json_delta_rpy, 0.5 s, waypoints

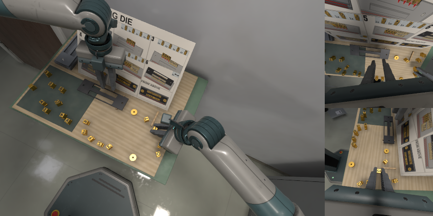R 531 -123 76, 2 48 -88, 100 -4 0, 15. L 578 101 131, -19 -6 -98, 33 -94 0, 26. Base. Camera 381 -155 717, 35 7 -94, 46 -88 10

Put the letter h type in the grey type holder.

{"right": {"position": {"x": -5.6, "y": 2.7, "z": -36.0}, "rotation": {"roll": 0.0, "pitch": -0.3, "yaw": -0.3}, "grip": 0.00}, "left": {"position": {"x": 0.5, "y": -0.1, "z": -0.3}, "rotation": {"roll": 0.0, "pitch": 0.2, "yaw": 0.0}}, "base": {"forward": -0.1, "left": 0.1, "turn_left": 0.0}}
